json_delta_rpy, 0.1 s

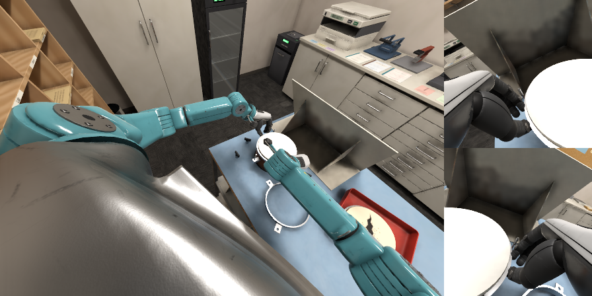R 483 39 89, 26 18 -95, 77 -63 9, 12, tips 13 35 123, 21 62 125, 4 62 125. L 559 204 90, 2 -32 -95, -97 21 -9, 16, tips 15 -32 124, 21 -63 125, 4 -63 126. Base. Camera 96 48 614, 42 38 -82, 67 -74 0

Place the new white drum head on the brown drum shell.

{"right": {"position": {"x": 0.3, "y": -0.3, "z": -3.1}, "grip": 0.15}, "left": {"position": {"x": -0.5, "y": 0.0, "z": -2.9}}}
